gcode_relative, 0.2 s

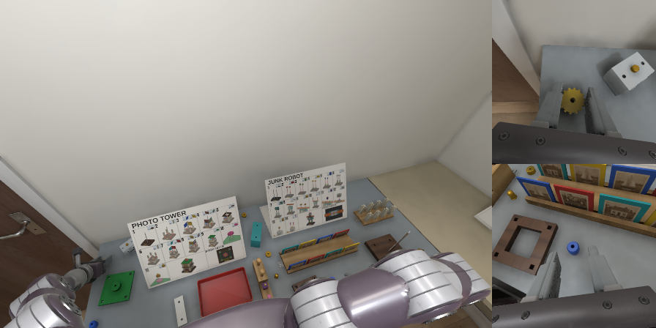R 173 -478 851, 61 36 -70, 49 -87 -1, 40. L 564 453 816, 69 -13 -72, -18 -98 0, 34. Base. Head -17 43. Camera 21 -25 1743, 70 -21 -68, -29 -96 0

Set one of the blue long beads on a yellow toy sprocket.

T1 G91 G1 X3.7 Y4.0 Z-4.4
T2 G91 G1 X0.0 Y0.0 Z0.0 A0.0 B0.0 C0.0 S23.9
